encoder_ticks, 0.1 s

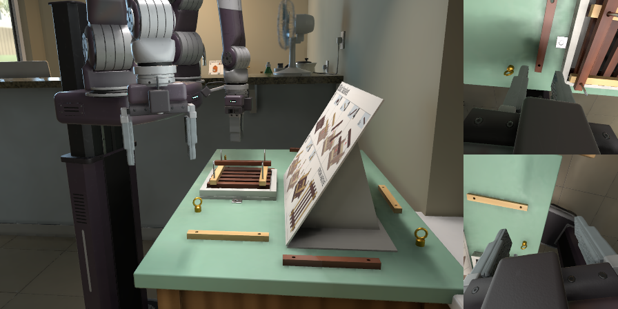R joints 41 14 25 114 1 27 14, 304 -399 173, 1 0 -100, -82 -57 -1, 94. L joints -26 8 43 120 2 9 33, 276 79 108, -1 0 -100, 14 -99 0, 36. Torso joints 783. Base. Camera 647 -975 338, -34 91 -25, 94 34 -2
2513,2204,2332,3345,2054,2353,2203,94,1747,2143,2541,3414,2071,2145,2418,36,783,0,0,2048

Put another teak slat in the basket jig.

2513,2205,2332,3345,2054,2353,2203,94,1761,2196,2562,3368,2080,2117,2395,36,783,0,0,2048
